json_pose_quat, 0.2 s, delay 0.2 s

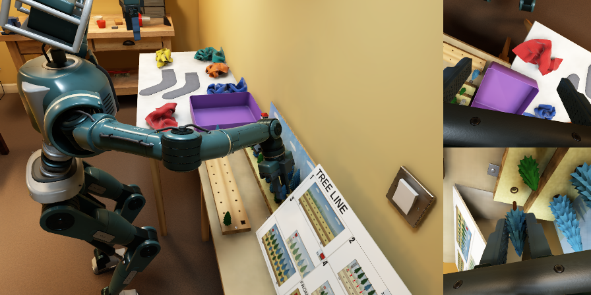R 550 -476 96, 13 -41 -90, 95 33 -1, 23. L 269 103 445, 0 0 -100, 0 100 0, 110. Base. Camera 86 -974 758, 35 71 -61, 90 -42 3
{"right": {"position": [0.550, -0.476, 0.096], "rotation": [0.176, 0.566, 0.795, -0.130], "gripper": 0.023}, "left": {"position": [0.269, 0.103, 0.445], "rotation": [0.000, -0.001, 1.000, -0.001], "gripper": 0.110}, "base": [0.000, 0.000, 0.000]}

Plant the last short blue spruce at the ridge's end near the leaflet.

{"right": {"position": [0.555, -0.488, 0.072], "rotation": [0.181, 0.565, 0.795, -0.131], "gripper": 0.021}, "left": {"position": [0.269, 0.103, 0.446]}}
